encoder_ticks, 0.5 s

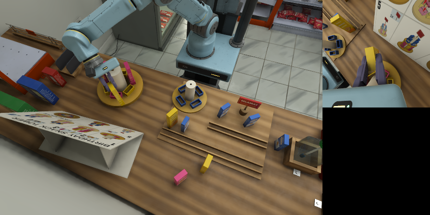R joints 19 38 -24 77 25 99 42, 614 -207 1041, 33 57 -75, 82 -57 -7, 16. Torso joints 457. Base. Camera 888 171 1604, -42 -25 -87, -40 91 -7
2266,2475,1781,2921,2331,3176,2528,16,457,0,0,2048

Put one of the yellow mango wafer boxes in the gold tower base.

2417,2544,1793,2812,2278,3311,2490,0,457,0,0,2048
